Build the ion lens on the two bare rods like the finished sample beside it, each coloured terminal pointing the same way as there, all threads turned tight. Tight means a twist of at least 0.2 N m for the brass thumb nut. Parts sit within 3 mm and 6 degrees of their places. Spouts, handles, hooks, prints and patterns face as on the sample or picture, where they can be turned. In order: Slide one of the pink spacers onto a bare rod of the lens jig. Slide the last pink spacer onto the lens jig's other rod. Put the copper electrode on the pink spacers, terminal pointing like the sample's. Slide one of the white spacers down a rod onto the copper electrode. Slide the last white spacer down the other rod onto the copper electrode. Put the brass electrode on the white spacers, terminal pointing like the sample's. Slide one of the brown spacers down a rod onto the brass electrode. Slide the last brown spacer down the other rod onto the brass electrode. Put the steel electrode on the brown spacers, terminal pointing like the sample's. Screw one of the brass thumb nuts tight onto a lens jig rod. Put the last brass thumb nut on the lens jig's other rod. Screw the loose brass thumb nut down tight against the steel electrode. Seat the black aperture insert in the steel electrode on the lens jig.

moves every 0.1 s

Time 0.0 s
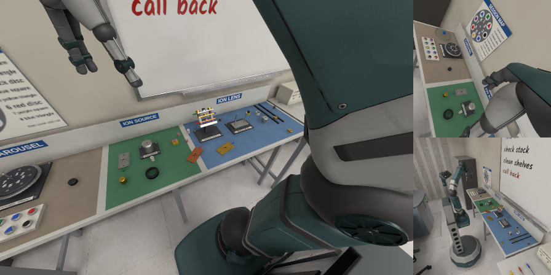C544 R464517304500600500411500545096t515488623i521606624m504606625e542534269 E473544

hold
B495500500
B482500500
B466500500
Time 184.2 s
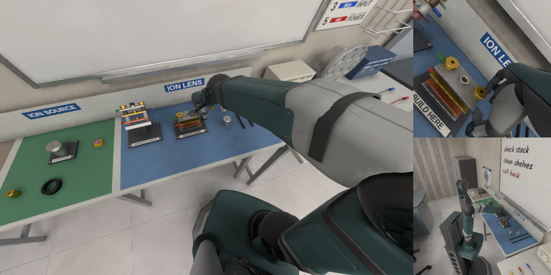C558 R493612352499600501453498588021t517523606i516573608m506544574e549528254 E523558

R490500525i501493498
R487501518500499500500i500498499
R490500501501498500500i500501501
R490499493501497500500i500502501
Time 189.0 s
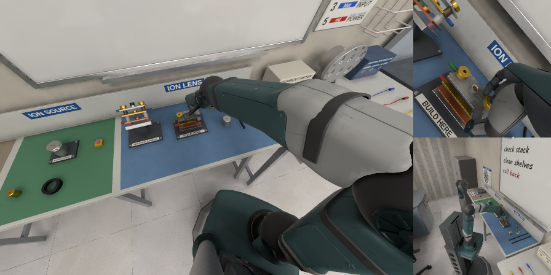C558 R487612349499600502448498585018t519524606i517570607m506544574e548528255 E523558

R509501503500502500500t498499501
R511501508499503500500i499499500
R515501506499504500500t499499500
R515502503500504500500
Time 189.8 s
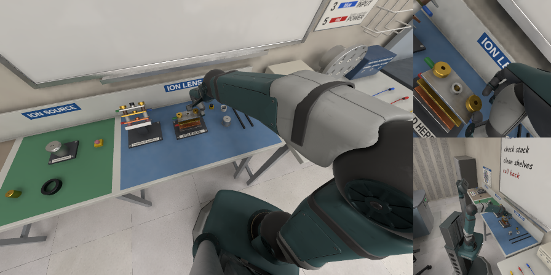C558 R489613357499600501453499588021t515520607i517569608m506544574e546529259 E523558

R490499497501498500500i500502500
R489499493501497500500
R487500496500497500500t504503499
R487500500500498500500t505504499
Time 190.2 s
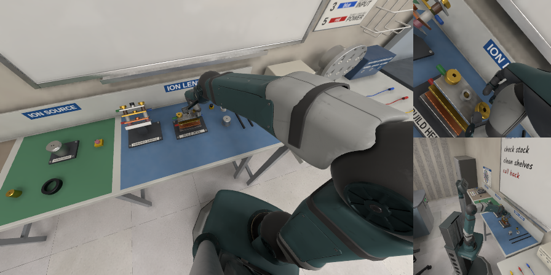C558 R486613355499600502449498586022t516520607i517571608m506544574e546529260 E523558

R492500496500498500500
R505500482t501504498
R514500475500500500500t500502499
R513499488500501500500t499500500
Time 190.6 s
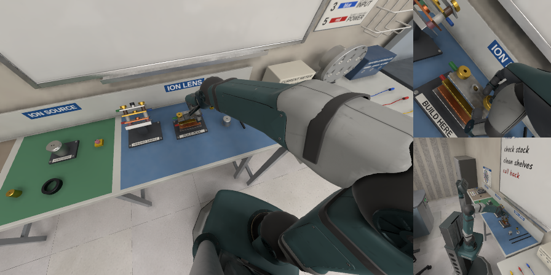C558 R487613349499600502448498585018t519524606i517571608m506544574e548528255 E523558

R509500503499502500500t498499501
R511501509499503500500
R514500506500503500500t499499500
R515501502500503500500i499495499
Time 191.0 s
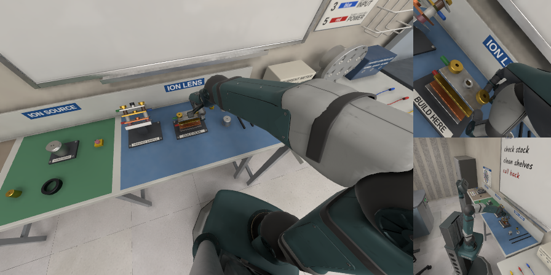C558 R491612351499600502451498587021t517523606i517576609m506544574e549528254 E523558

R510501506500503500500
R497501519i500492498
R487500525
R487501513500499500500i500499500
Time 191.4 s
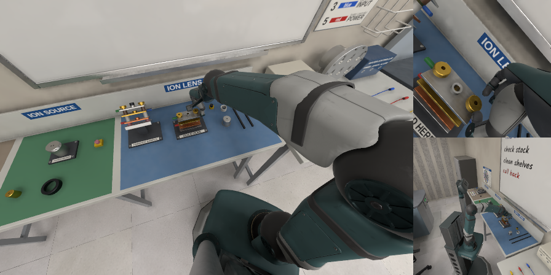C558 R489613357499600501453499588021t515520607i517568607m506544574e547529259 E523558

R491499497500498500500i500502501
R489499493500497500500
R487500496500497500500t504503499
R486500500500498500500t505504498
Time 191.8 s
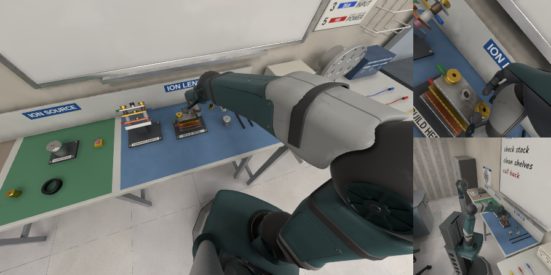C558 R486613355499600501449498586022t516520608i517570608m506544574e546529260 E523558

R491501496500498500500
R505500482t501504498
R515499475t500502499
R514499488500501500500t499500501
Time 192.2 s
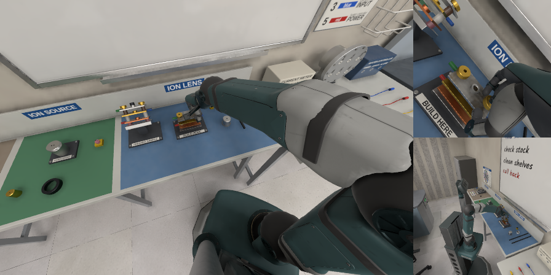C558 R487612348499600502448498585018t518524605i517572608m506544574e548528255 E523558

R509500504500502500500t498499501
R510501508499503500500i499499499
R512501505499503500500t499499500
R508501502i499496499
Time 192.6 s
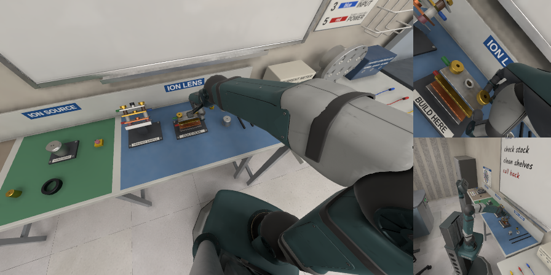C558 R491613350499600502451498587021t517523606i517575608m506544574e549528255 E523558

R504501501500501500500i500494499
Ri500493498
Ri500493498
Ri501492498
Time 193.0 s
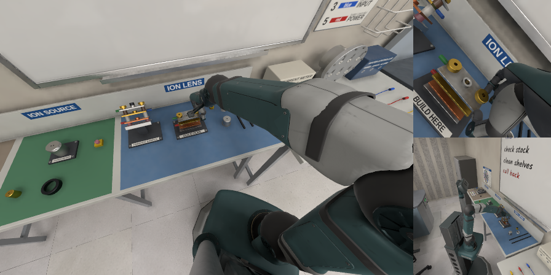C558 R491613351499600502451498587021t517523606i516574608m506544574e549528255 E523558

R504500498500501500500
R509500498500502500500i501492498
R505501506i501491498
R493501521
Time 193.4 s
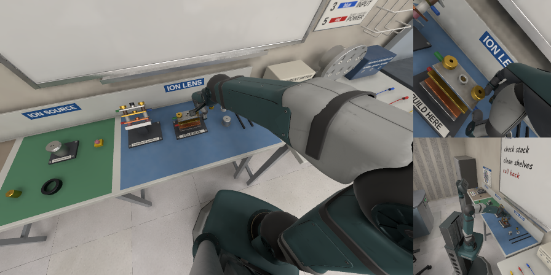C558 R492613353499600501453498588018t517523606i517568607m506544574e549528255 E523558

R486501523i500494498
R488500509500499500500i499501500
R491499495501498500500i499504501
R489500494501497500500t504502499i499505501
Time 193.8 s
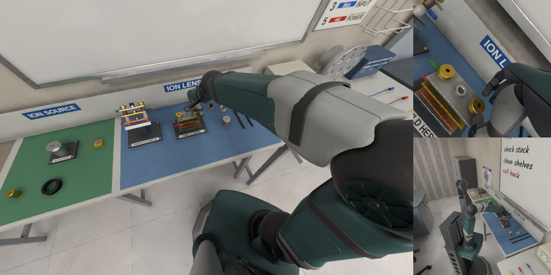C558 R487613356499600501451498587020t513521607i517568607m506544574e545529260 E523558

R487500496500497500500t505502499
R486500500500498500500t505503498
R493500494500498500500
R507500479t501503498
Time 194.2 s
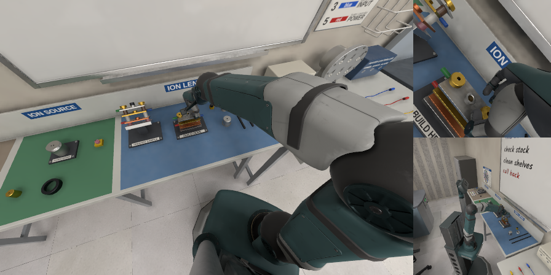C558 R484613352499600502448498585019t519523606i517571607m506544574e546529259 E523558

R515499477500500500500t499501500
R513499492500502500500
R509501505499503500500t498499501
R511501508499503500500
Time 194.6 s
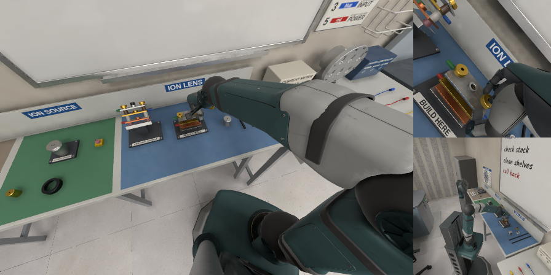C558 R489613350499600502450498586021t517524606i517574608m506544574e549528254 E523558

R514501505499503500500
R515501502500503500500i500495499
R508501508500503500500i500494499
R495501522i501493499
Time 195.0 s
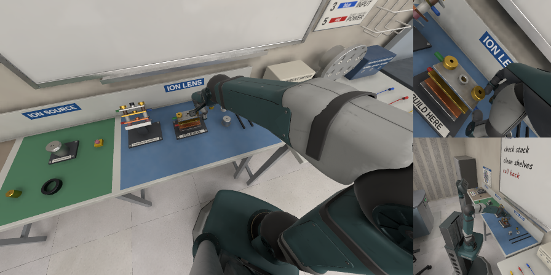C558 R492613353499600502453498588020t517523606i517571607m506544574e549528255 E523558

R487501524500500500500i500495499
R488501509500498500500i500500501
R491499495500497500500i500502501
R489500493500497500500t504503499i500502500
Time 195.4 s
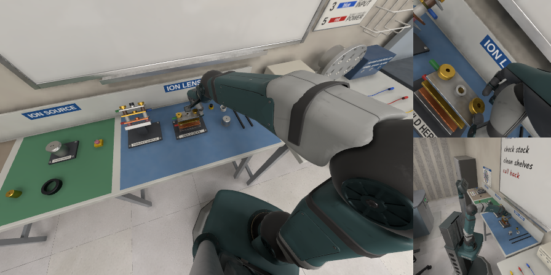C558 R487613356499600501450499587021t513521608i517570608m506544574e545529260 E523558

R487500496500497500500
R486500500t505504498
R493500494500498500500
R507500479500499500500
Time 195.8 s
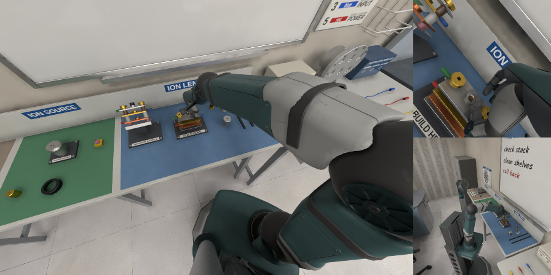C558 R484613352499600501448498585019t519523606i517571607m506544574e546529259 E523558

R515499476t500502499
R513499491500502500500t499499500
R509501506500503500500t498499500
R511501508499503500500t498499501i499499500
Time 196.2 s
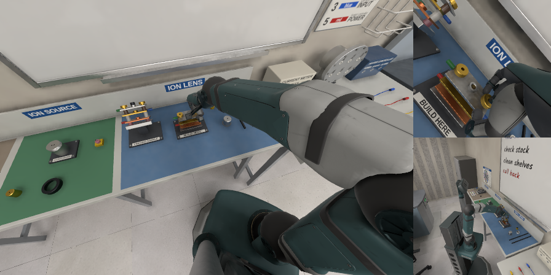C558 R489613349499600502449498586020t518524606i518573608m506544574e550528254 E523558

R514501505499503500500t499499501
R515501502500503500500i499495499
R508501508500503500500
R495501522i500493499
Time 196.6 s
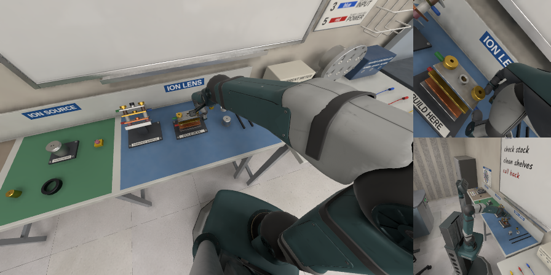C558 R492613353499600502453498588020t517523607i517571608m506544574e549528255 E523558

R487501524500500500500i500495499
R488501509500498500500i500499500
R491498495501497500500i500502500
R489499493500497500500t504503499
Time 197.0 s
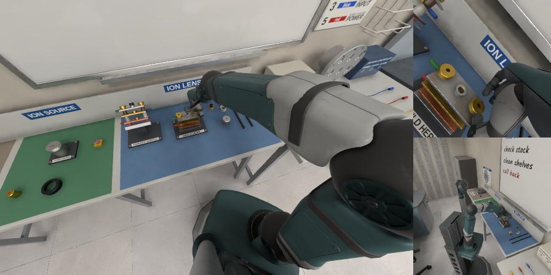C558 R487613356499600502450498587022t513520608i517570607m506544574e545529260 E523558

R487500496500498500500
R486500500500498500500t504504498
R493500494500498500500t502505497
R507500479
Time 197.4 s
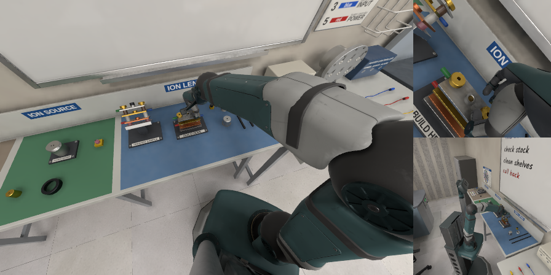C558 R484613354499600501448498585020t518523606i517571607m506544574e546529259 E523558

R515499476t500502499
R513499491500502500500t499499501
R509501505499503500500t498498501
R511501508499503500500
